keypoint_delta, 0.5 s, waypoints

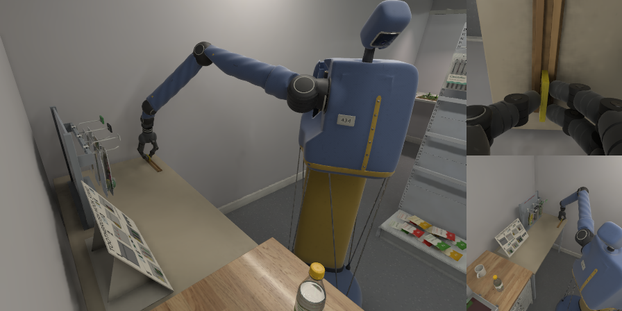R -537 721 1503, -15 98 15, -79 -3 -61, 6, tips 0 -15 177, 15 14 178, -15 13 179. Base. Camera 1582, 1 43 90, 100 -2 0

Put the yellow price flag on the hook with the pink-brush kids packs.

R500500500495500496505500504t500513496i500491498m500490496 B500500500
